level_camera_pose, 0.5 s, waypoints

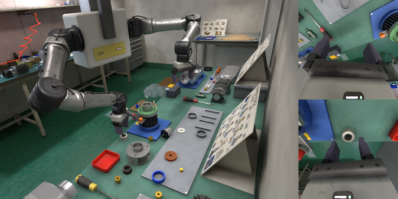R -190 578 831, 0 100 0, -35 0 -94, 54. L 160 405 1036, -1 100 0, -93 -1 -38, 94. Base. Camera 637, -4 45 89, 100 8 0
R453645458500600500465500406054 L540601509499600500407499462094 B500500500

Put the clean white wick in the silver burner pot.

R452654458
